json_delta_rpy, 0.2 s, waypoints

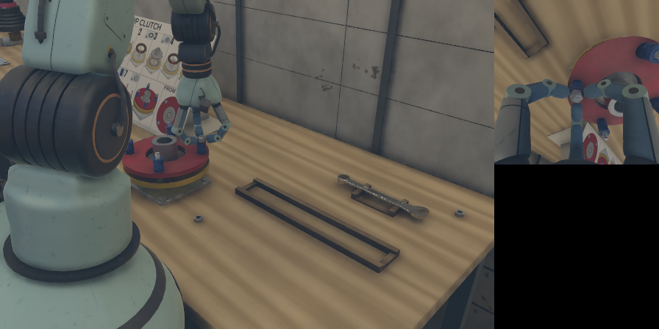R 341 218 106, 0 0 -100, -49 87 0, 25, tips 0 -21 132, 17 10 132, -18 10 132. Base. Camera -217 -504 544, 61 63 -48, 72 -70 0

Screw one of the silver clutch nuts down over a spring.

{"arm": {"position": {"x": -0.1, "y": -0.1, "z": 0.1}, "rotation": {"roll": 0.0, "pitch": 0.0, "yaw": 29.5}, "thumb": {"thumb_x": 0.0, "thumb_y": -0.1, "thumb_z": -0.1}, "index": {"index_x": -0.6, "index_y": -0.5, "index_z": -0.1}, "middle": {"middle_x": 0.5, "middle_y": 0.2, "middle_z": 0.1}}, "base": {"forward": 0.0, "left": 0.1, "turn_left": 0.0}}
